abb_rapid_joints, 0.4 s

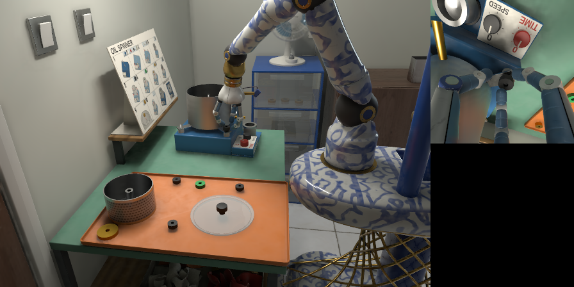R joints -24 23 -54 118 25 42 -122, 444 -165 123, 11 -10 -99, 20 98 -7, 33, tips 0 -25 146, 22 13 147, -20 10 145. Torso joints 451. Base. Camera 279 946 594, 17 -88 -44, -98 -18 -4
MoveAbsJ [-23.9,22.9,-53.7,118.3,24.6,41.6,-122.5], vmax, fine, tool0;
g_MoveTo 32.6;
Set_thumb [0.0,-25.4,146.4];
Set_index [21.9,12.7,146.9];
Set_middle [-19.8,9.8,145.0];
Set_torso [451.1];
Set_base [0.0,0.0,0.0];

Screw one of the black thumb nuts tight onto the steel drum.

MoveAbsJ [-19.8,24.3,-48.6,117.3,26.9,40.8,-136.1], vmax, fine, tool0;
g_MoveTo 35.4;
Set_thumb [0.0,-25.0,146.4];
Set_index [21.9,12.6,147.0];
Set_middle [-22.0,12.8,147.3];
